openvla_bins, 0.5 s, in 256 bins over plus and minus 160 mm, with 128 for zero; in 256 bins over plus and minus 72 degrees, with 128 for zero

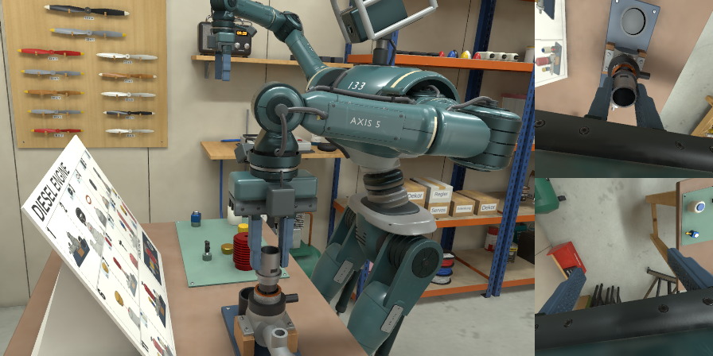R -135 -305 1248, -5 96 26, 29 26 -92, 110. L 3 111 581, -4 96 26, 96 -3 28, 29. Base. Camera 403, 5 -96 -26

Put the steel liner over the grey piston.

128 128 128 128 128 128 255 128 138 130 128 128 128 1 128 128 128
